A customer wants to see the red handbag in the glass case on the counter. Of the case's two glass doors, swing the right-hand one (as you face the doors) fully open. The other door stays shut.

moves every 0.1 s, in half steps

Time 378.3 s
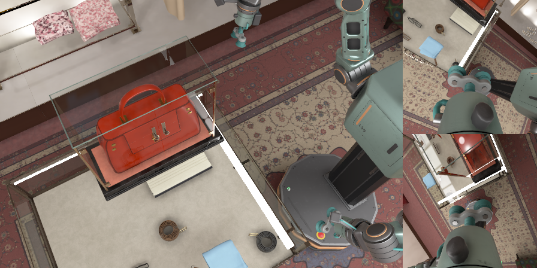C563 R528730446482594471473523594040e608693457 L582751308466582546567487573040e678716282

R500502500 L500502500
R500504488498502500500
R496504467492504499500
R495504447488508498500
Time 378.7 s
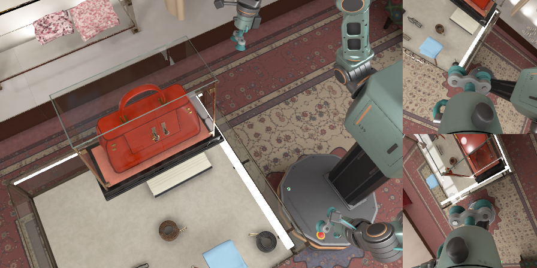C563 R527731441482593468476527593040e607693456 L582751309466582546567487573040e678716282

R493504434486510498500
R492504422484514496500
R492504410478518495500
R490504398475522495500e502500486
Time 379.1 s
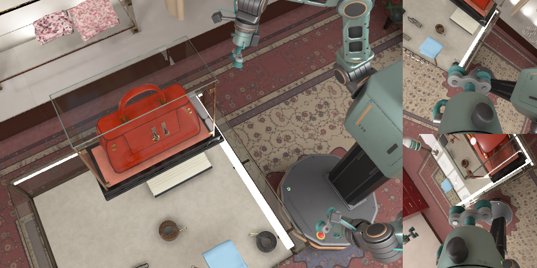C563 R525731423480589458488540591040e607693452 L582751308466582546567487573040e678716282

R489504388471526492500e498500482 L502502500
R488504381467530489500
R484502377465534487500
R482502378462536485500
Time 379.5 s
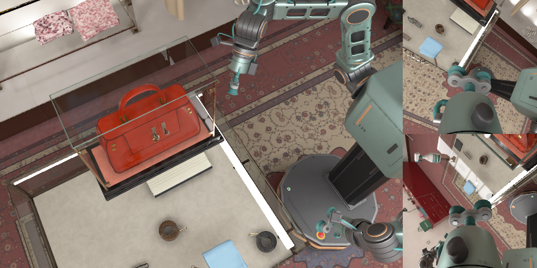C563 R521731397476579443513560579040e606694446 L582751308466582546567487573040e678716282

R478502382458540482500
R472504391456542482500
R467504401456542480500
R464506410454540480500
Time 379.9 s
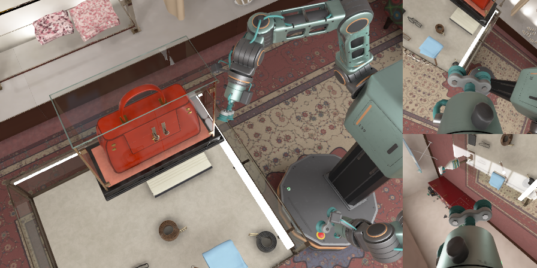C563 R514732373467563429543577548040e603696439 L582751308466582546567487573040e678716282

R459508418454540480500
R455510427454538480500
R452512435452538479500
R447516444450536479500
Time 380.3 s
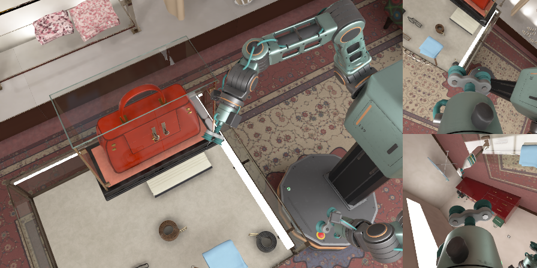C563 R504734358454543423563577505040e597699434 L582751308466582546567487573040e678716282

R444520450450536479500
R443526458450534479500
R442532464448532481500
R441538472448532481500
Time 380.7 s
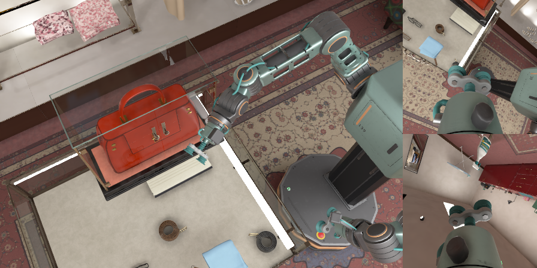C563 R492740349439522423570561462040e588705430 L582751308466582546567487573040e678716282

R440544478448530481500
R441550486446530483500
R445560492444528484500
R448568497443528486500
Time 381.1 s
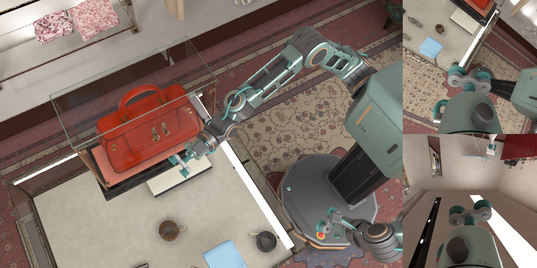C563 R480751346425501433564529429040e576716426 L582751308466582546567487573040e678716282

R451574503443526486500
R458582508443526486500
R466586516445526489500
R473590523445526490500e441592502
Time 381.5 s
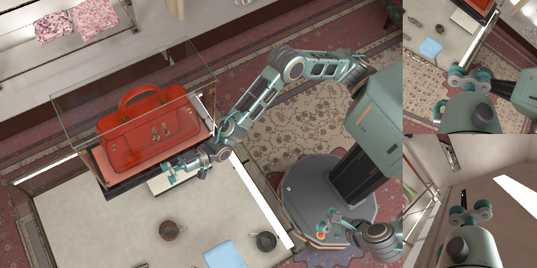C563 R471769348413483453549490414040e563732424 L582751308466582546567487573040e678716282

R478590527443526492500e445600505
R483592534442526494500e453604504
R489590539444528496500
R492586543446530497500
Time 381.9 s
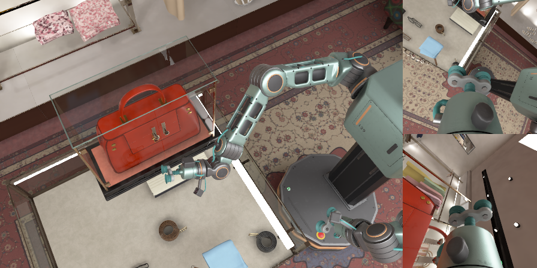C563 R468788356406472482530451418040e553756425 L582751308466582546567487573040e678716282

R498582548446530499500
R501578553448532499500
R502572557450534499500
R504566559450536499500
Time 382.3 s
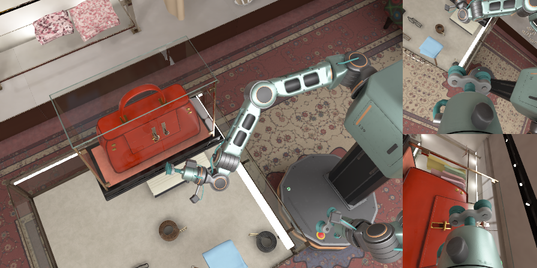C563 R469804368405473517512422439040e550777425 L582751308466582546567487573040e678716282

R506564559450538499500
R508562560451538501500
R510560558453540502500
R513556554456538500500
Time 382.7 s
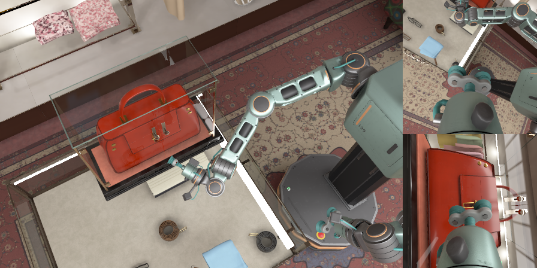C563 R471817381416485552498405470040e552794423 L582751308466582546567487573040e678716282

R516552547460536499500
R517546539466532499500
R516540530470528498500
R515534524476524499500
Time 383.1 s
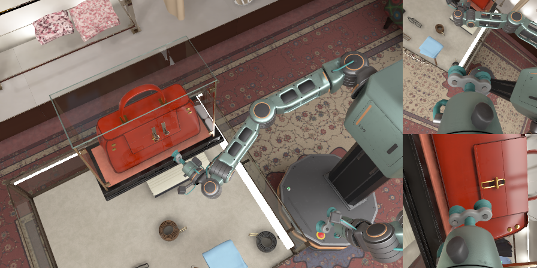C563 R474826389431502572493400496040e555803420 L582751308466582546567487573040e678716282

R512530518480520499500
R510524514484516500500
R509518509488512500500
R505512505494506499500
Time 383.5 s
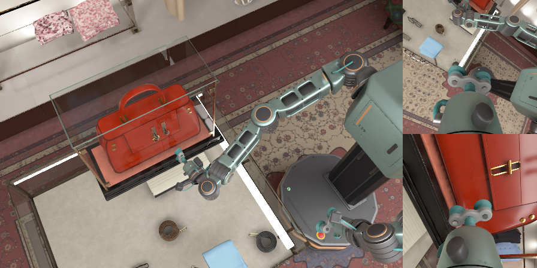C563 R477831391439510579494400508040e557805416 L582751308466582546567487573040e678716282

R502506502498502500500
R500502500
hold
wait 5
R498502500500500500460
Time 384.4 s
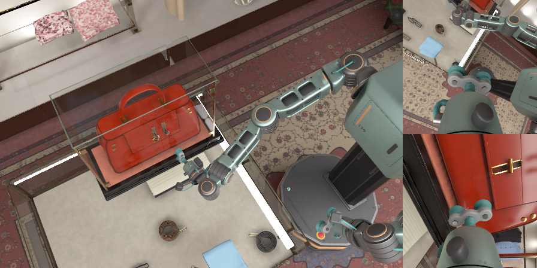C563 R477831391439510579494401508040e557806416 L582751308466582546567487573040e678716282

R495502503
R495502507
R494502511
R494502511
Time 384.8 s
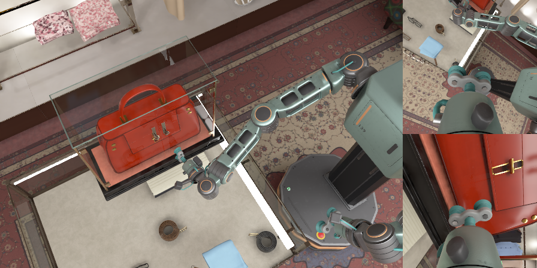C563 R476831393439510579494401508000e557806417 L582751308466582546567487573040e678716282

R494502511
R495502509
R495502509 L500502500
R495502509
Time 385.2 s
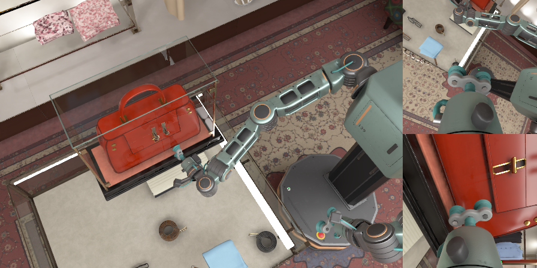C563 R475831395439510579494401508000e556806419 L582751308466582546567487573040e678716282

R495502509
R494502511
R492502511
R502500498
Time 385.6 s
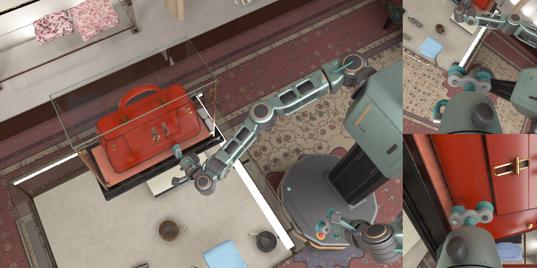C563 R473831396440510579494401508000e556806419 L582751308466582546567487573040e678716282

hold
hold
hold
hold
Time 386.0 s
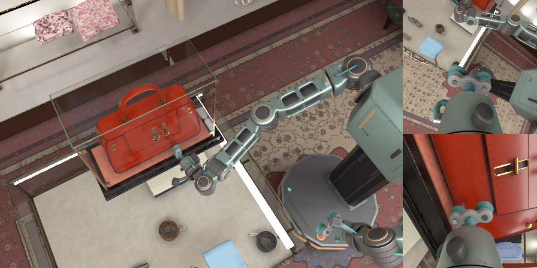C563 R473831396439510579494401508000e555806422 L582751307466581547568487572040e675715283

hold
R509502493498492500500
R514502484498484500500
R522500471498474500500
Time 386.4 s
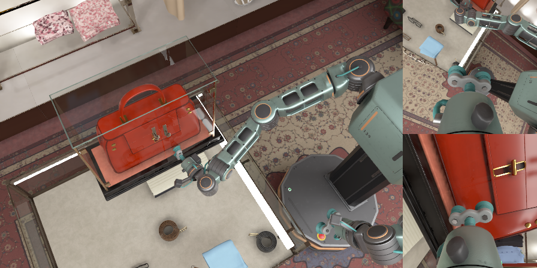C563 R475831394435510575493401508000e554807426 L583751308466582547567487573040e674715285

R529500464500466500500
R541500453500454500500
R554500447500446500500
R570500445500438500500
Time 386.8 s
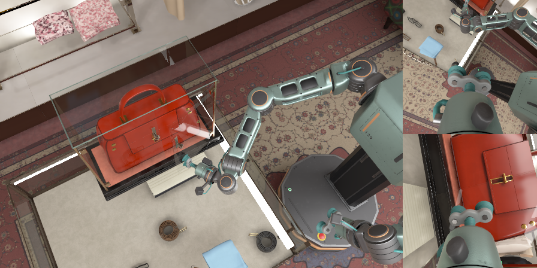C563 R483831385416510554492400505000e550804442 L583751308466581547568487573040e673714285

R584498445500434500500
R599498455500432502500
R610498462499430504500
R616500477499432506500e494366457
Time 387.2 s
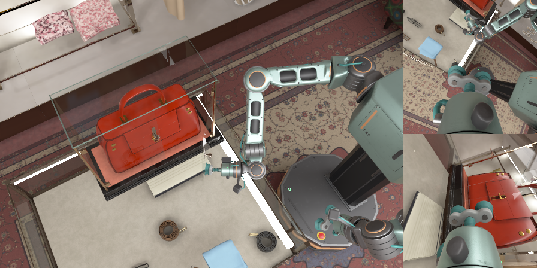C563 R505832376400509498491400500000e546785451 L582751310466582546567487573040e674715285

R619502488499436510500e515344407
R609504501498442512500e546344353
R595506513500450512500e576372325
R576506516502458512500e588434330
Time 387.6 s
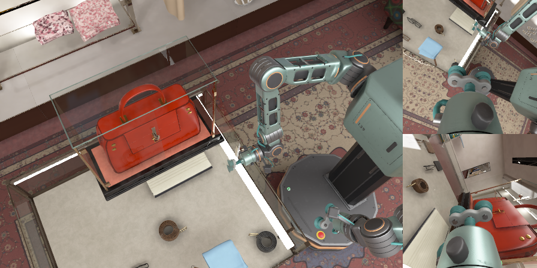C563 R527831380412504453495400501000e556750421 L582751310466582546568487573040e678716282

R559506514503466510500
R535506507499482506500
R519506494499496504500
hold
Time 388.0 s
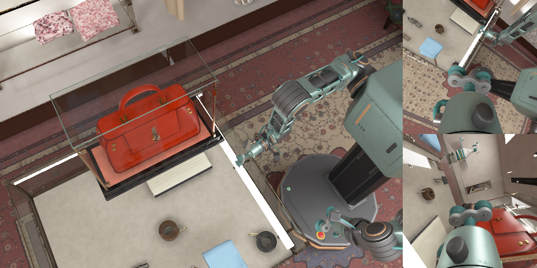C563 R533831384422502438498400500000e568748401 L582751309466582546567487573040e678716282

hold
hold
R514506490499500506500
R519508494499498506500
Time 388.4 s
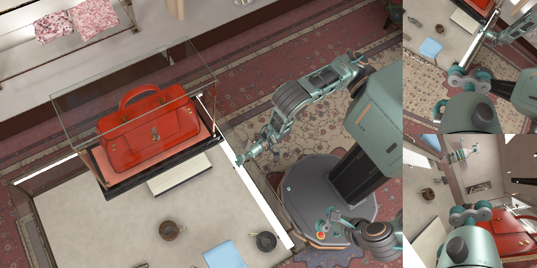C563 R534831384422502437498400500000e569748400 L582751309466582546567487573040e678716282

R519506496499498504500
R519508496499498504500
R519508496499498504500
R519508496499498504500
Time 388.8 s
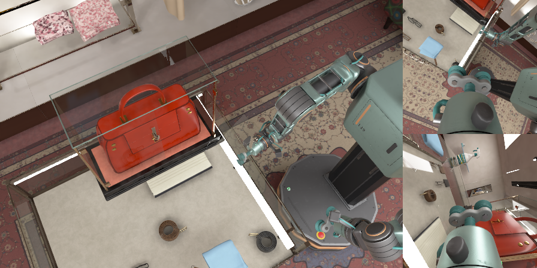C563 R536831385425502434498400500000e571749396 L582751309466582546567487573040e678716282

R519508496499498504500
R519508496
R519508496
R520508499
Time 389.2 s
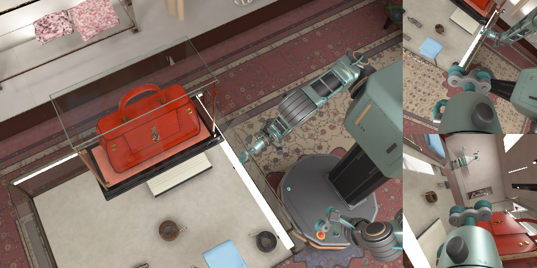C563 R537831387427502432498400500000e572751394 L582751309466582546567487573040e678716282

R520508499
R518508498
R520508499
R503500496500500500500
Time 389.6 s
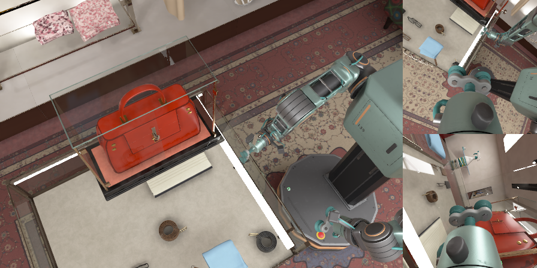C563 R538831388427502432498400500000e572751395 L582751309466582546567487573040e678716282

hold
R506500497
hold
hold
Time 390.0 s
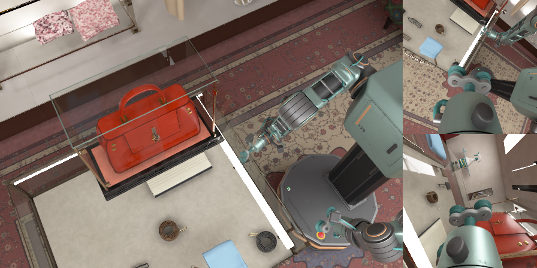C563 R538831388428502430498400499000e573752393 L582751309466582546567487573040e678716282

hold
R506500497
R508500499e487488520 L504502499
hold
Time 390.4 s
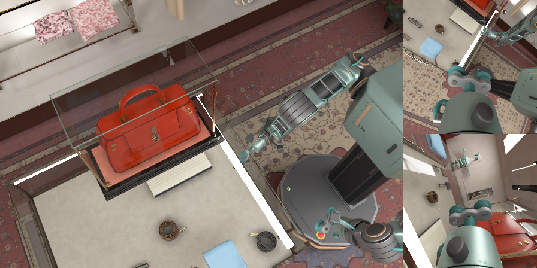C563 R538831388428502430498400499000e572751394 L582751308466582546567487573040e678716282

R508500499
hold
hold
R510500501500504500530
R514500504
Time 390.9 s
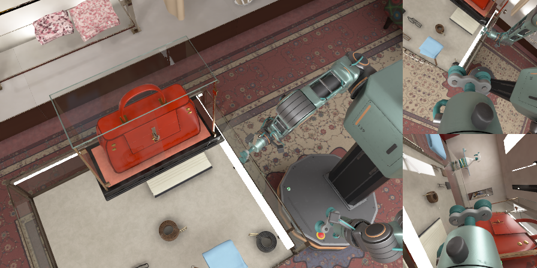C563 R538831388428502430498400499000e572751394 L582751308466582546567487573040e678716282

R519500509
R526500516
R527500522502502498500
R528504528505500497500
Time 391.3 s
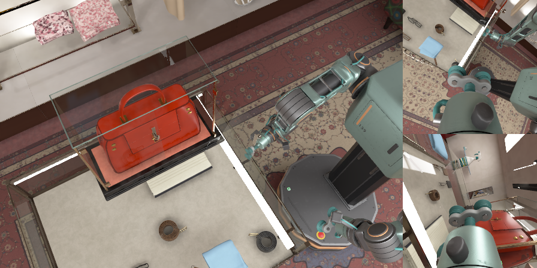C563 R544830392427504431497400498040e570751396 L583751309465582546567487573040e678716282

R530504532507500493500 L496504499
R534504533510500489500e494490513
R532502531510500489500e487484524
R527502524509500491500
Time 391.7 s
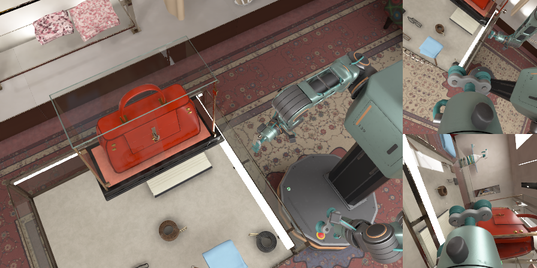C563 R550830398428513432490401492040e568750399 L582751308466582546567487573040e678716282

R514502514
hold
hold
hold
